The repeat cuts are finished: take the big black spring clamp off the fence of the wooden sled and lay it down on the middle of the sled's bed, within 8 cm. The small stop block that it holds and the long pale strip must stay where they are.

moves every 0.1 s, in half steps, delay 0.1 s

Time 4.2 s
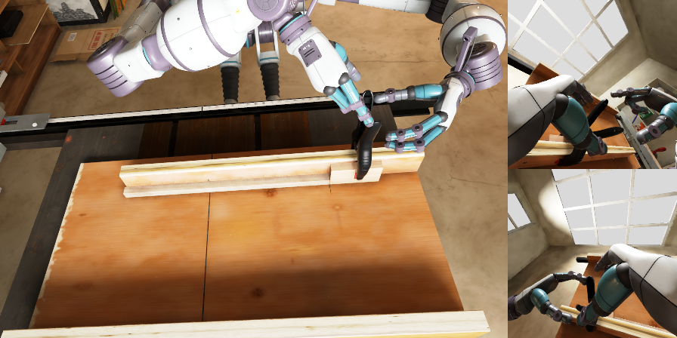C555 R543632382564576502504500400069t522497654i521619655m508554593e404640428 L558646382402517497497500600092t522499653i530388654m506386654e637667518

R526534498t500503500i500497500 L464506497t500496500i500507500m500505500
R520526500t500503500i500496500 L472504500t500496500i500506500m500505500
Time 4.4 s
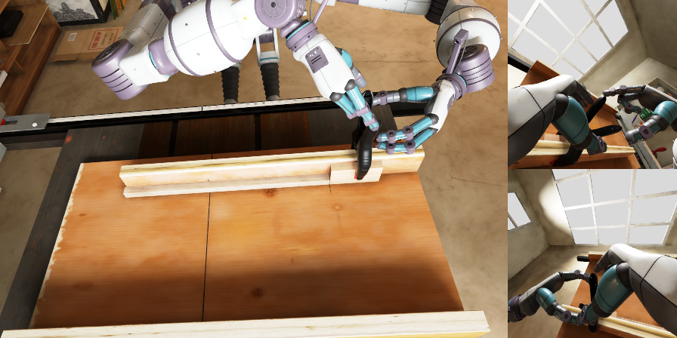C555 R546636381564577502504500400066t522498654i521617655m508554593e406642428 L554647382402517497497500600087t522497653i530391654m506388654e636668517

R514516501 L480502500t500496500i500501501m500505500
R508510503t499503500i500502500 L486500503t500496500m500505500
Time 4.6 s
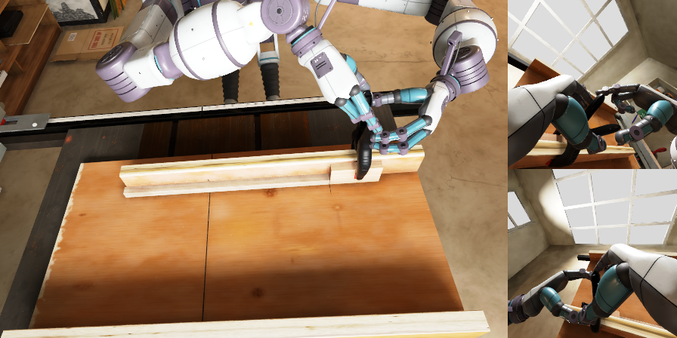C555 R548638381564577502504500400063t522500654i521615655m508554593e407643427 L552647382402517497497500600083t522495653i530392654m506391654e636668516

R504506502e502494500 L492500501t500496500m500505500
Rt500503500 Lt500496500i500499500m500505500
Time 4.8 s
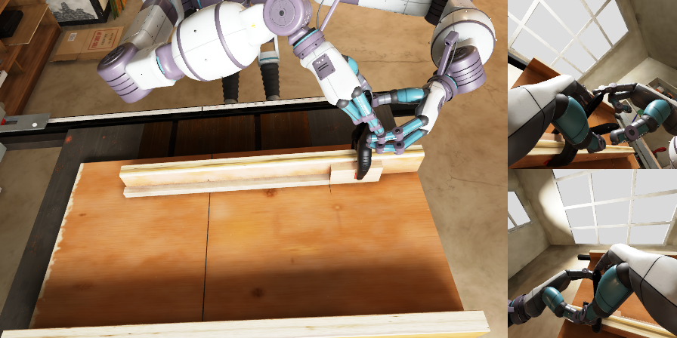C555 R548639382564577502503500400063t521502654i521617655m508554593e407643427 L551647382402517497497500600079t522493653i530391655m506394654e636668516

Ri500501500 Lt500496500i500498500m500505500
Rt500502500i500501500 Lt500501500i500499500m499500500
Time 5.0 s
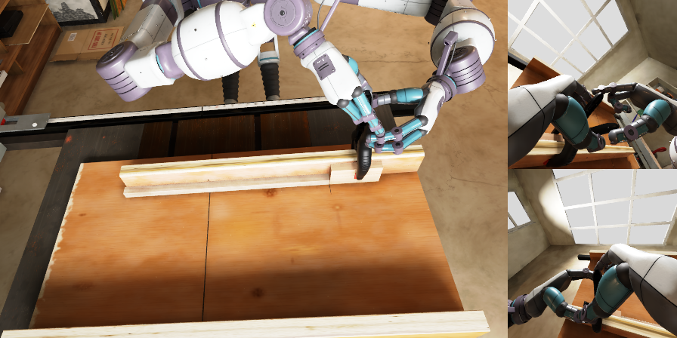C555 R548639382564577502503500400062t521504654i521619655m508554593e407642428 L551647382402517497497500600078t522491653i530391655m506395655e636668516

Rt500502500 Lt500496500i500502500m500501500
Rt500499500i500499500 Lt500491500i500506500m500503499
Rt500502500i500495501m500500498 Lt500488500i500507500m500504499
Rt500507500i500491501m500499496 Lm500505499
Rt500515500i501484501 Lt501483499i500511500m500508499
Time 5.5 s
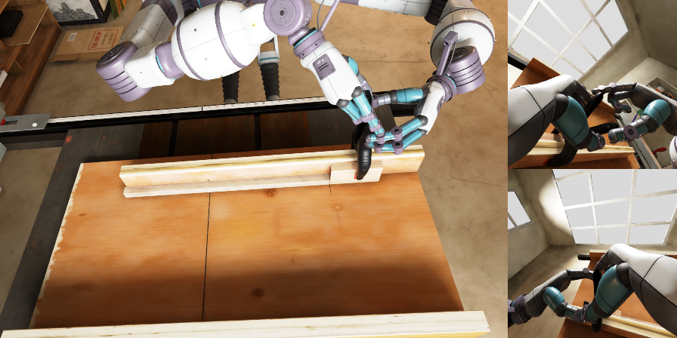C555 R548639382564577502503500400060t521504654i521616655m508554592e407642428 L551647382402517497497500600075t522490654i530392655m506396654e636668516

Rt501526499i502474501m500500496 Lt501472497i500518499m500511499
Rt501531498i502470500m500500496 Lt502468496i500521499m500512498
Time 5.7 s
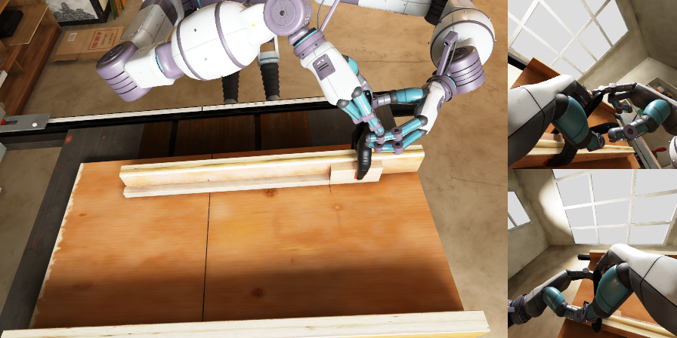C555 R548639382564577502503500400057t521506654i521613655m508553589e407642428 L551647382402517497497500600074t522489653i530392655m506396654e636668516

Rt502533497i503469499m500500496 Lt502467495i500521498m501513498
R500498498m500500496 Lm501513498
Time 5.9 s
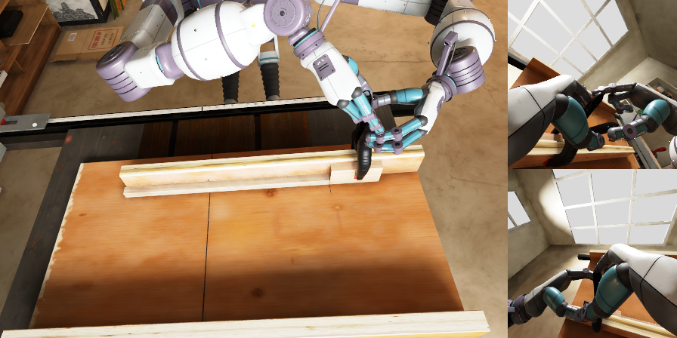C555 R548639382564577502503500400054t521508654i521611656m508554587e407642428 L551648382402517497497500600072t521488653i530394655m505397654e636668516

R500498494m500500496 L500498496
R499500492m501500496 L501500492m500512498
